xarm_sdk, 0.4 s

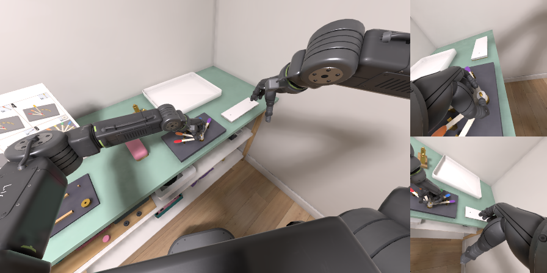R 421 -239 1074, 0 0 -100, 100 0 0, 81, tips 13 -10 103, 18 89 104, 3 90 105, -11 90 102, -24 88 86. L 517 -72 868, -19 -28 -94, -82 58 0, 15, tips 14 -20 91, 14 -59 91, 5 -36 62, -8 -35 54, -18 -33 49. Base. Camera 129 -15 1336, 62 -12 -77, -18 -98 0
right.set_servo_cartesian([420.6, -239.3, 1073.8, -179.9, -0.1, 90.0])
right.set_gripper_position(850)
right.move_thumb(12.6, -10.4, 103.3)
right.move_index(17.7, 89.0, 104.3)
right.move_middle(3.3, 89.6, 105.3)
right.move_ring(-10.5, 89.9, 102.2)
right.move_little(-23.7, 87.8, 85.8)
left.set_servo_cartesian([516.9, -72.1, 867.8, -179.7, -19.5, -125.4])
left.set_gripper_position(160)
left.move_thumb(14.5, -20.0, 90.8)
left.move_index(14.0, -59.2, 91.4)
left.move_middle(4.9, -36.2, 62.1)
left.move_ring(-8.3, -34.6, 54.4)
left.move_little(-18.4, -33.4, 48.7)
base.move(0.0, 0.0, 0.0)

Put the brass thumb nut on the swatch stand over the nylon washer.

right.set_servo_cartesian([420.7, -239.5, 1073.8, -179.9, -0.1, 90.0])
left.set_servo_cartesian([516.6, -71.6, 898.1, -179.7, -19.5, -125.4])
left.set_gripper_position(162)
left.move_thumb(14.4, -20.1, 90.8)
left.move_index(13.9, -58.8, 91.8)
left.move_middle(4.7, -36.1, 62.1)
left.move_ring(-8.4, -34.5, 55.1)
left.move_little(-17.4, -33.5, 49.6)
base.move(-0.1, 0.0, 0.0)
